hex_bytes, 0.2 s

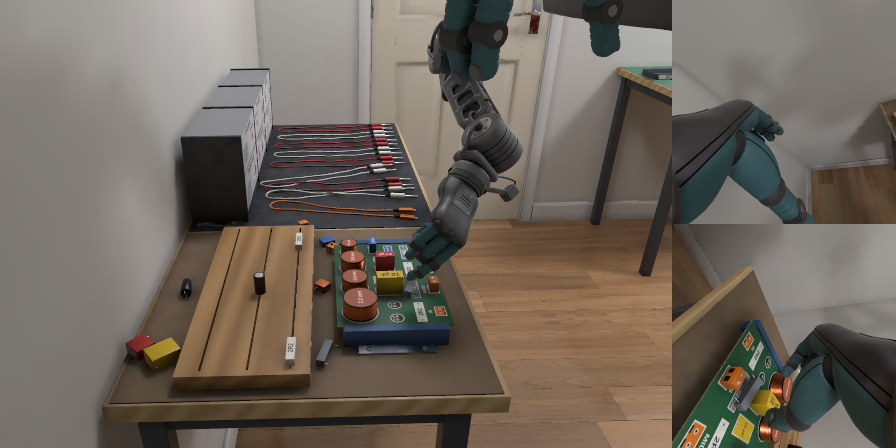R 113 433 716, -66 75 4, -8 -2 -100, 28, tips 15 17 124, 15 76 125, 7 43 73, -10 40 65. L 118 55 339, 0 100 0, 90 0 43, 96, tips 15 12 123, 21 -106 124, 4 -106 125, -13 -107 122. Base. Camera 514, 0 45 89, 100 1 0

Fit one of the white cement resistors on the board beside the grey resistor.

7728B78698C98DF96CE8D8018377F98017CB7F98007FC7E28007F97F1800800800800800800000800800800800800800800800800800800800800800800
